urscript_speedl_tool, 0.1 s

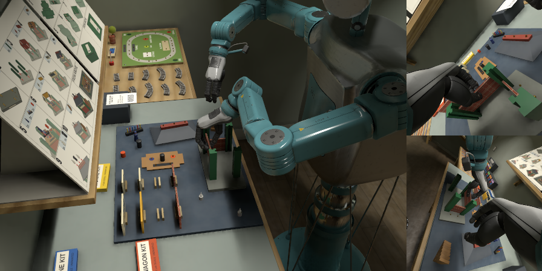R 38 752 1242, -2 100 -4, -37 -5 -93, 25, tips 15 27 124, 21 67 125, 4 67 125. L 12 812 1048, -4 100 -6, 100 4 9, 0, tips 16 -38 123, 21 -53 125, 4 -53 125. Base. Camera 915, 0 60 80, 100 1 0

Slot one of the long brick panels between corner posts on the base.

speedl(in_tool([0.000, 0.000, 0.000, 0.00, 0.00, 0.00]), a=5) # right
rq_move(189) # right
set_thumb([0.000, 0.000, 0.000]) # right
set_index([0.000, 0.000, 0.000]) # right
set_middle([0.000, 0.000, 0.000]) # right
speedl(in_tool([0.011, -0.001, 0.087, 0.00, 0.00, 0.00]), a=5) # left
rq_move(255) # left
set_thumb([0.000, 0.000, 0.000]) # left
set_index([0.000, 0.000, 0.000]) # left
set_middle([0.000, 0.000, 0.000]) # left
set_base([0.000, 0.000, 0.00])
